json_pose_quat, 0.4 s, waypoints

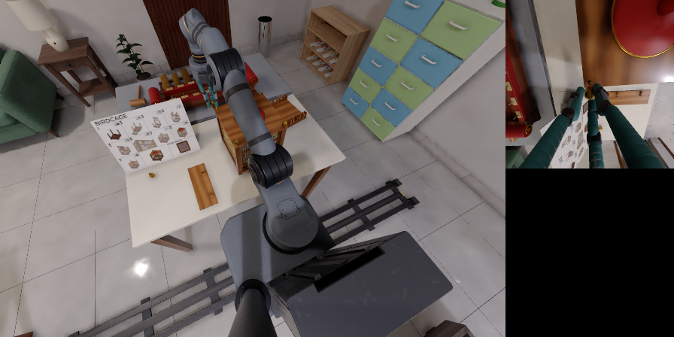R 695 38 306, -1 0 -100, -76 -65 0, 24. Base. Camera 1 142 873, 45 -20 -87, -41 -91 0
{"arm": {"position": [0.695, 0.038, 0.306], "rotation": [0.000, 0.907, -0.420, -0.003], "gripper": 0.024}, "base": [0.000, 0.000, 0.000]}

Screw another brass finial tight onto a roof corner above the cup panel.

{"arm": {"position": [0.695, 0.029, 0.303], "gripper": 0.016}}
